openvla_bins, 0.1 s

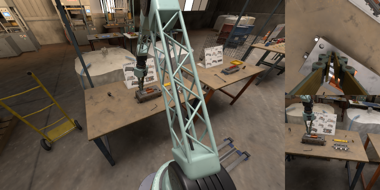R -13 -74 1072, 0 75 67, 63 -52 58, 8. Base. Camera 775, 0 -75 -67

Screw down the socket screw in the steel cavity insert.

129 128 128 128 152 149 0 128 128 128
